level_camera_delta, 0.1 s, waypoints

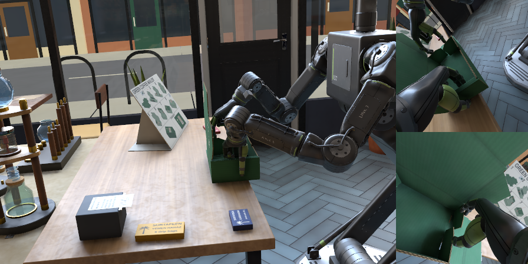R 72 461 1441, -2 100 -1, -100 -2 6, 66, tips 14 6 124, 24 87 125, 6 87 125, -10 40 66, -21 39 59. L 106 510 1212, -1 100 -3, 3 -3 -100, 40, tips 15 -19 125, 24 -74 125, 6 -74 125, -11 -43 71, -21 -39 60. Base. Camera 1329, -2 29 96, 100 7 0

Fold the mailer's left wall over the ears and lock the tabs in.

R501510500501500501504t501496500i500500500m501500500r500500499l500500500 L500491496501500499499t500500500i500500500m500500500r501503501l501500499 B500500500
